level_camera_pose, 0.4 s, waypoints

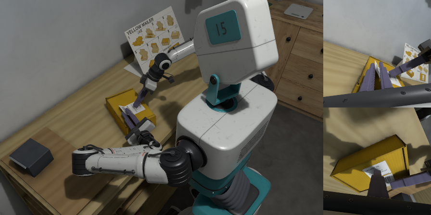R -119 929 960, -49 85 -17, 2 -18 -98, 0. L -161 920 894, -51 4 86, 70 -57 44, 14. Base. Camera 1025, 0 70 71, 100 0 0
R470732490451585483502482402000 L460730473449504586570443544014 B500500500

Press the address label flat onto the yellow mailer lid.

R466729488451586484501482402000 L458726457449504586570443544054
